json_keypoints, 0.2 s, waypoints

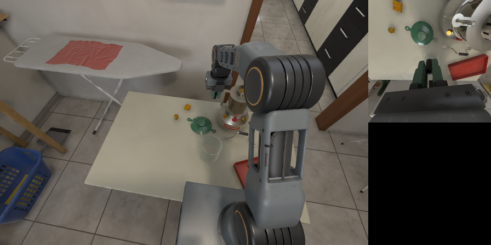R 548 121 268, 0 0 -100, 19 -98 0, 14. Base. Camera 10 177 812, 56 8 -83, 15 -99 0
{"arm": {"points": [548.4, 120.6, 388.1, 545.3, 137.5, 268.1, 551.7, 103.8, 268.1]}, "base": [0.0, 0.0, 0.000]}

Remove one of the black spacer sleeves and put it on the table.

{"arm": {"points": [504.3, 148.9, 349.0, 501.9, 159.3, 229.1, 505.7, 139.3, 229.0]}}
